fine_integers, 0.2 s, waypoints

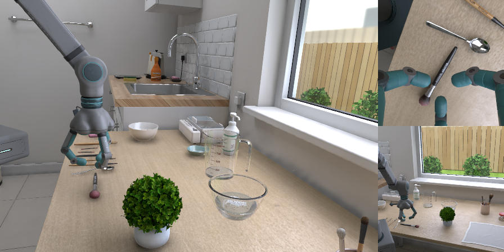R 317 305 810, 0 0 -100, 73 69 0, 40, tips 0 -30 161, 26 15 161, -26 15 161. Camera 946 -286 1161, -45 86 -25, 88 48 5
31674,30536,80977,-12394,-28854,-30,4009,0,-2982,16065,2602,1471,16092,-2596,1468,16067

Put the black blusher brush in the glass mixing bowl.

31671,30536,80959,-12392,-28855,-28,4049,0,-3013,16035,2621,1470,16088,-2651,1489,16069
